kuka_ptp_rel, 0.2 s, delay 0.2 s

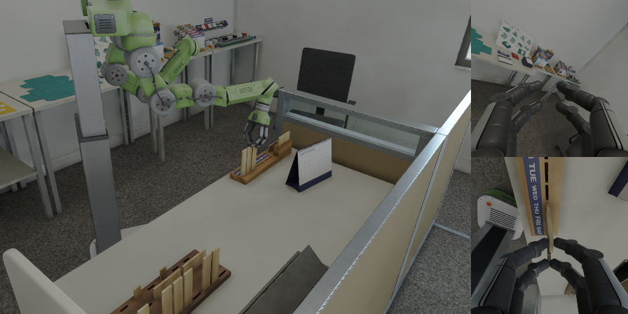R joints -3 19 61 13 48 -150 121, 532 -228 164, -33 -22 -92, 50 -86 3, 4, tips 19 -7 147, 18 13 147, -18 7 146, -18 -7 146. L joints 7 -22 62 95 72 105 -43, 422 482 451, 11 98 -15, 82 0 58, 20, tips 19 18 147, 18 -18 147, -18 -18 147, -18 18 147. Torso joints 728. Base. Camera -163 -1591 939, 36 80 -48, 92 -39 4

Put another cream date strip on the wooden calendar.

R: GRIP(27.5)
R: SET_thumb({thumb_x 0.0, thumb_y -9.8, thumb_z 0.3})
R: SET_index({index_x 0.0, index_y 8.0, index_z 0.3})
R: SET_middle({middle_x 0.0, middle_y 10.0, middle_z 1.4})
R: SET_ring({ring_x 0.0, ring_y -10.1, ring_z 1.4})
L: GRIP(19.8)
